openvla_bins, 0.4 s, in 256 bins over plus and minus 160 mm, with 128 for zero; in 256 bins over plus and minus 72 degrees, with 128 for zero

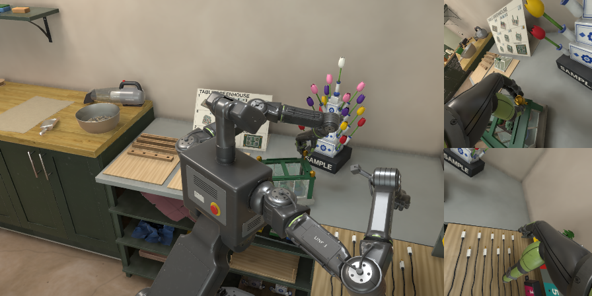R 524 209 1189, 1 85 53, 74 -36 57, 96, tips 15 -12 123, 21 106 124, 4 106 125, -13 107 122, -28 104 102. L 371 19 1628, 1 85 53, 67 39 -63, 17, tips 14 -31 124, 23 -62 125, 6 -63 125, -10 -43 56, -22 -41 51. Base. Camera 1065, -1 -85 -53

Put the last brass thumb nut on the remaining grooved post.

128 128 128 128 128 128 255 128 128 128 128 128 128 128 128 128 128 128 128 128 128 128 128 136 133 128 128 128 6 128 128 128 128 128 128 128 128 128 128 128 128 128 127 127 128 128 128
